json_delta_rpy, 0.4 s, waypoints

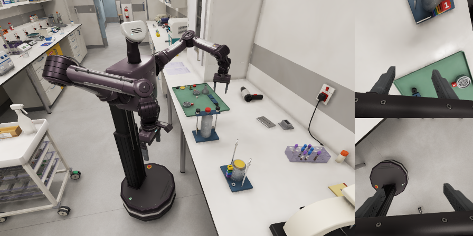R 324 -378 314, 0 0 -100, 0 -100 0, 110. L 522 319 282, 0 0 -100, -100 -4 0, 68. Base. Camera 623 -883 901, -27 76 -59, 94 33 -1

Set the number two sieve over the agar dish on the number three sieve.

{"right": {"position": {"x": -1.0, "y": 2.3, "z": 1.1}, "rotation": {"roll": 0.0, "pitch": -0.1, "yaw": 0.0}}, "left": {"position": {"x": -0.9, "y": 2.3, "z": -0.2}}, "base": {"forward": -63.7, "left": 71.2, "turn_left": 11.3}}
